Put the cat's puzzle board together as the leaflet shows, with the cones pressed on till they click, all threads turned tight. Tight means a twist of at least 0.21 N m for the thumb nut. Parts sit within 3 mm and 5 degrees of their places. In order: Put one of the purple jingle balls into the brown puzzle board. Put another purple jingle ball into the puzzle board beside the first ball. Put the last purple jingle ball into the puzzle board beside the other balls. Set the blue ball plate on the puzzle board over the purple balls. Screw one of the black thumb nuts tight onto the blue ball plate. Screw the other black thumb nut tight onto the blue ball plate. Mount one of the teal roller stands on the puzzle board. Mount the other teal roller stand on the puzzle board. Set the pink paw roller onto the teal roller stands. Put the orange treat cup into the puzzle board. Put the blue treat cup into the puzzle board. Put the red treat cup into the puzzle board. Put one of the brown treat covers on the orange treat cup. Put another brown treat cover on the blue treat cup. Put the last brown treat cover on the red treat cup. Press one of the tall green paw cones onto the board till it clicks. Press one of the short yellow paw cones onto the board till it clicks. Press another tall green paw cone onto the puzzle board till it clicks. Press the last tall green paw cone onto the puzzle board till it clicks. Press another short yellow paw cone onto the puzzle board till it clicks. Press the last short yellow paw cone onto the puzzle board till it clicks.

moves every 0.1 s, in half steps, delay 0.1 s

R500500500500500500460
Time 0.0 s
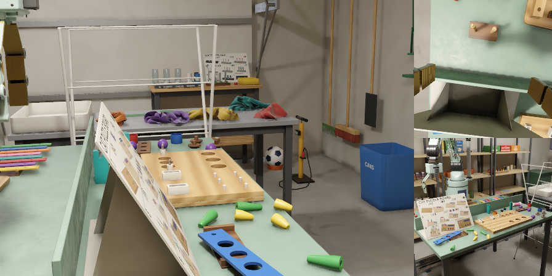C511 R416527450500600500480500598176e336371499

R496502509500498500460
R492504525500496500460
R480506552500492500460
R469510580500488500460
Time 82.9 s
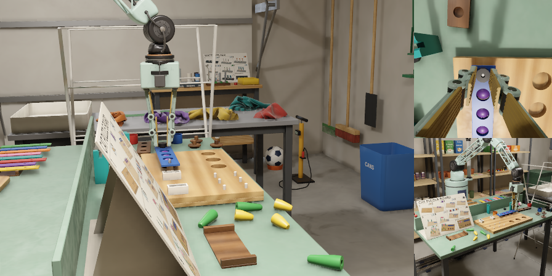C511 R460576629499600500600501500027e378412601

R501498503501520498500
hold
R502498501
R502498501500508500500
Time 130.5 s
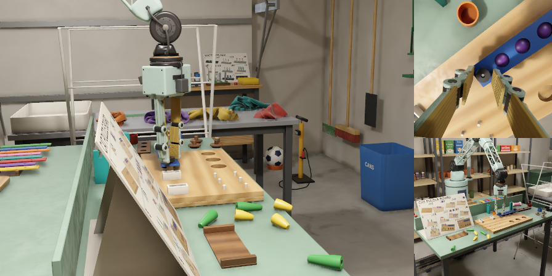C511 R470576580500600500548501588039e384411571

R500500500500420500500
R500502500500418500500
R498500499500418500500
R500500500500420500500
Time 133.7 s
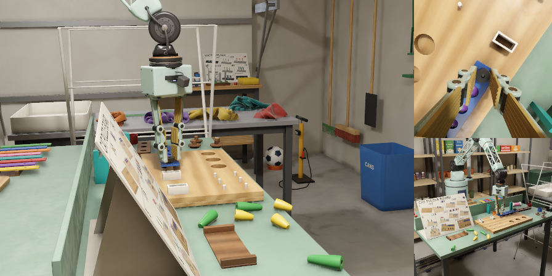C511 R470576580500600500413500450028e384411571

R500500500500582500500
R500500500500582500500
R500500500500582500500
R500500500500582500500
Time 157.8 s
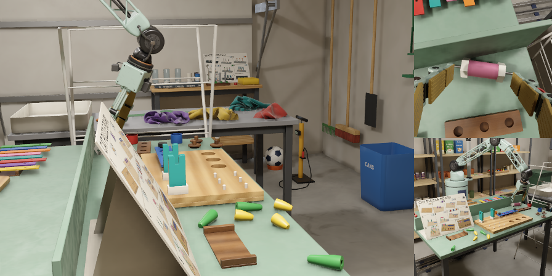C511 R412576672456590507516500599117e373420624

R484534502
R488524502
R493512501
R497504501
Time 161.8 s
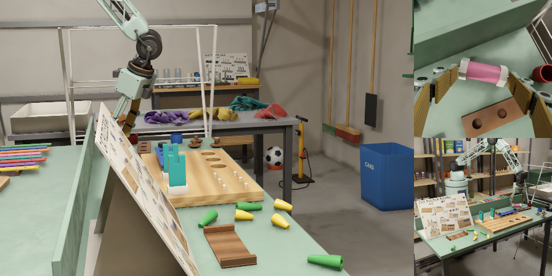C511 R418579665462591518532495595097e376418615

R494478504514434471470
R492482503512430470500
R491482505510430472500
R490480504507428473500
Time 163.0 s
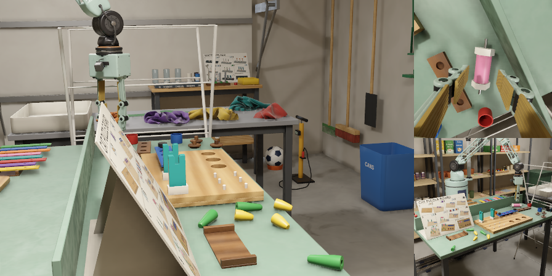C511 R414571667499600500409499541060e353394625

hold
hold
hold
R500510500500500500494
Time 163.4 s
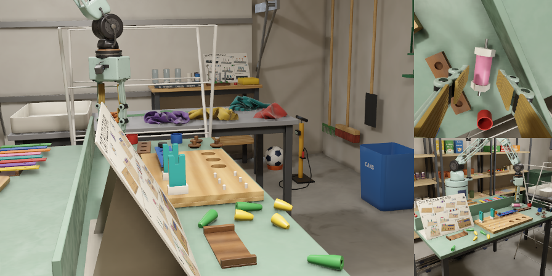C511 R414572667500600500409500541060e353395627

R501522498
R501538498
R501550498501500498500
R500554500
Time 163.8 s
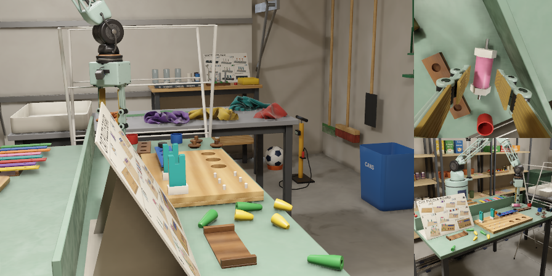C511 R414580667500600500409500541054e356400628

R502550501
R500538500
R500526500
R500512500
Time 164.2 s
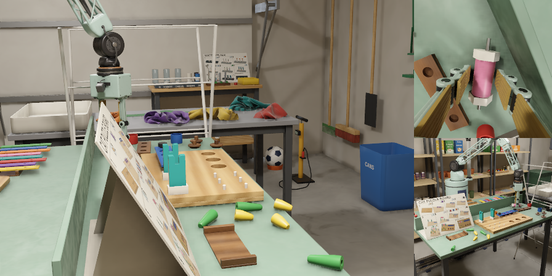C511 R414588667500600500409500541054e359405630

hold
hold
R498500499500500500460
R500500500500500500460
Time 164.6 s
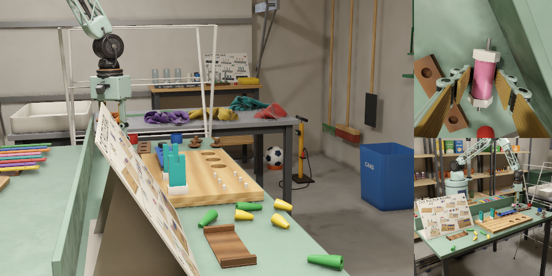C511 R414589667500600500409500541054e359406631

R500502500500500500460
R500500500500500500460
R500500500500500500490
R500500500500500500490
R500500500500500500490
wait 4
R500486500
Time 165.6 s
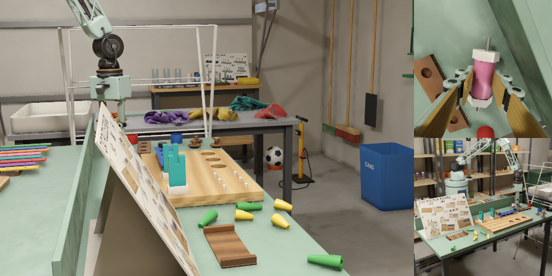C511 R414589667500600500409500541038e359406631

R500468496
R503456473500496500500
R510454446499492502500
R515464417499490502500
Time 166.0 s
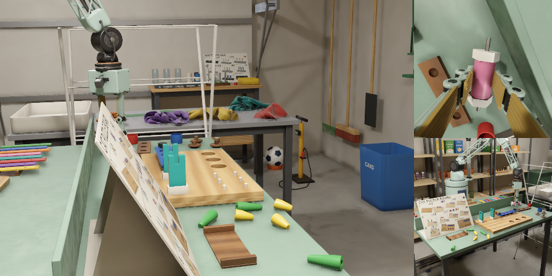C511 R414582663501600500408501539038e357401628

R520470400499488502500
R525478393499488502500
R533476395497488501500
R540476400497486501500
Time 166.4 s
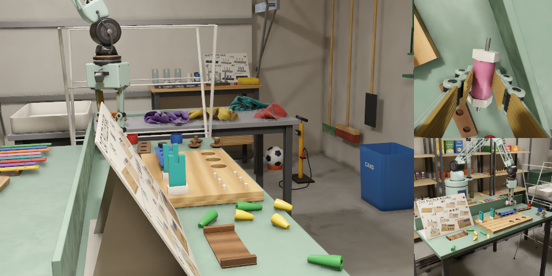C511 R418576643500600501405500531038e359394614

R545476402497486501500
R550476402496486500500
R552476402496486498500
R553476405496486498500
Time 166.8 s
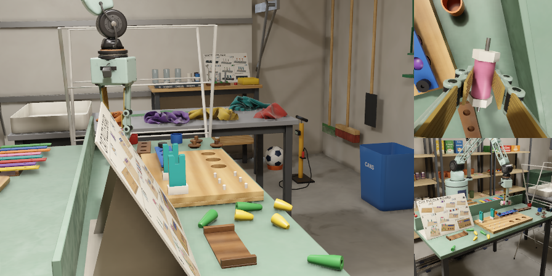C511 R427571621500600501402499520038e363390599

R553476405498486499500
R553476405498486499500
R552476402498488499500
R553476405496488498500
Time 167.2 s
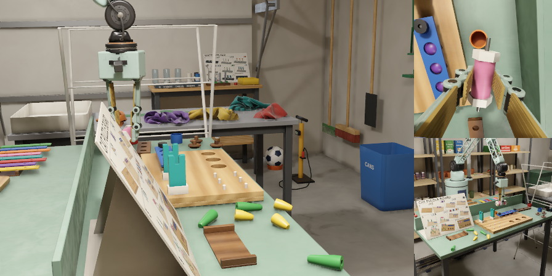C511 R437566601499600501400499510038e366389585

R553476405496486498500
R555476406496486498500
R553476405498486499500
R556478407499486497500
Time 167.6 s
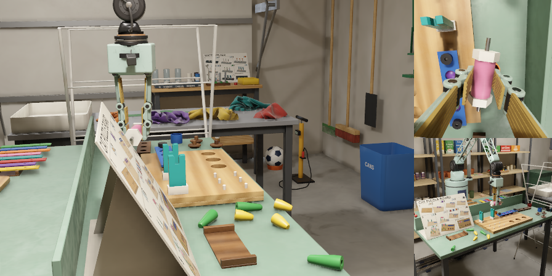C511 R448560580499600501400499500038e368389572

R560478408497486497500
R563478411496486498500
R568476416496488498500
R574478421499488497500
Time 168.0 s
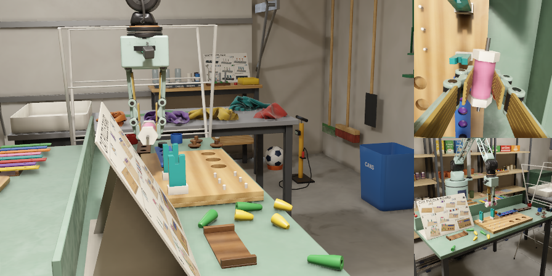C511 R460555561499600501401499489038e372392559

R576484428499488497500
R563510442497490497500
R547534459497492497500
R524546478
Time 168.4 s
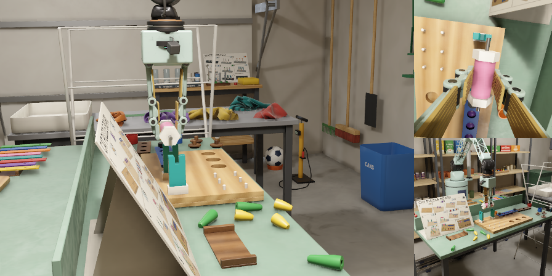C511 R474555546498600501402498481038e378400550

R507540494
R499522502
hold
hold
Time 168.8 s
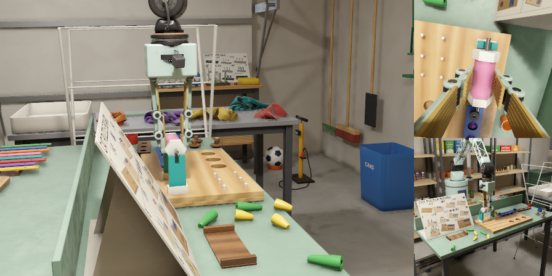C511 R476561544500600500402500480038e382406549

hold
R501504503
R501508503
R499514502
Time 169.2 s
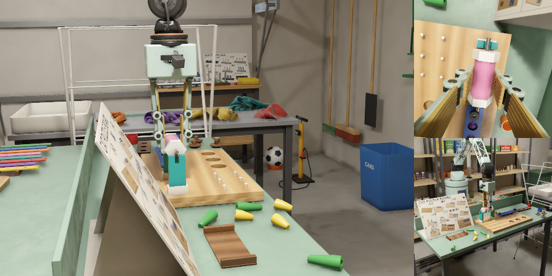C511 R476562545500600500402500480038e382406549

R499518502
R500520500
R500518500
R500516500
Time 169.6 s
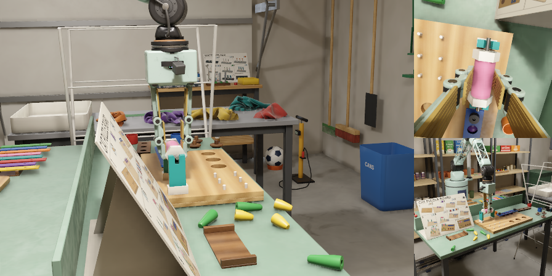C511 R476566545500600500402500480038e383408549

R500512500
hold
R500502500
hold
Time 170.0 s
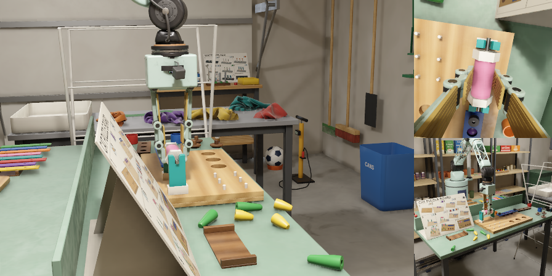C511 R476568545500600500402500480038e384409549

hold
R500500500500500500511
hold
hold
hold
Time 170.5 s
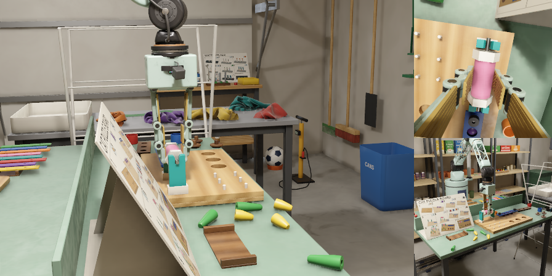C511 R476568545500600500402500480045e384409549

hold
hold
hold
hold
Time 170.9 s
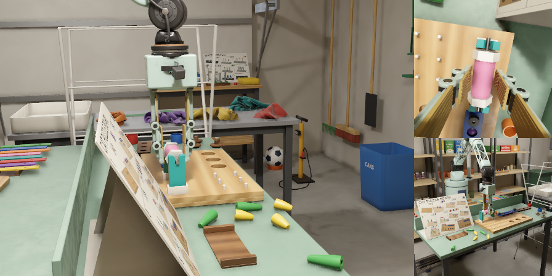C511 R476568545500600500402500480049e384409549

R500484500
R499466502500500500516
R493446506500496500500
R482440516500490500500
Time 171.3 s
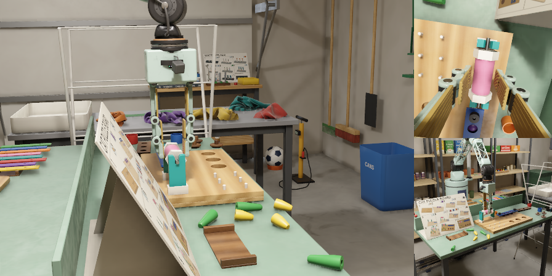C511 R476563545500600500402500480050e383407549

R459454541500476500500
R438472565499462502500
R426490578499448502500
R426496579501438503500
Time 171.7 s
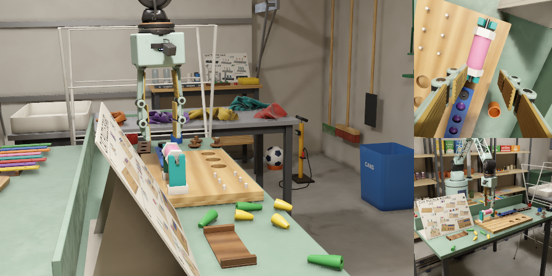C511 R466555555501600500408501460065e375396554

R424498579501436503500
R423504580501438503500
R423518580500440504500
R428530574500444504500
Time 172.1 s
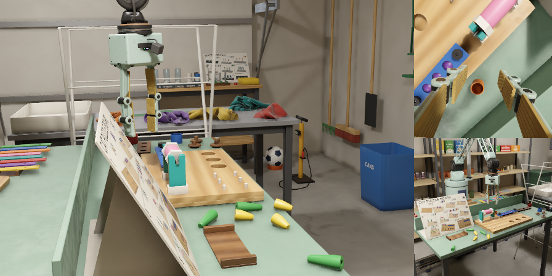C511 R451555573502600500436501423065e368387564

R440552561500448504500
R454566548501454503500
R475562529503472503500
R489546511
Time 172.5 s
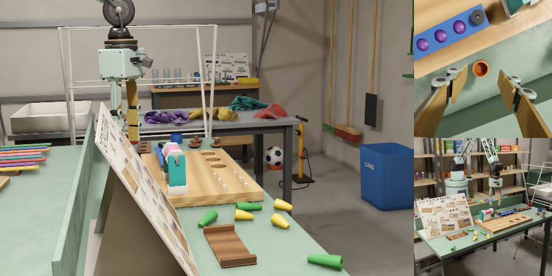C511 R439566585501600499468499405065e367387574

R497520501
hold
hold
R501500498
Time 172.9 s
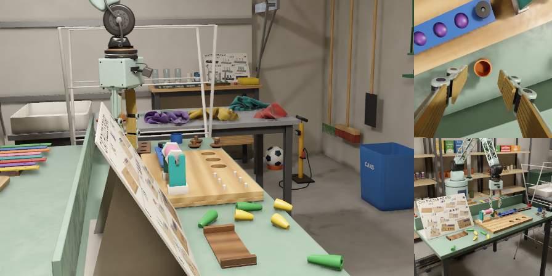C511 R439570586499600500469500405065e370391575

hold
hold
R500508500500500500494
R502520501
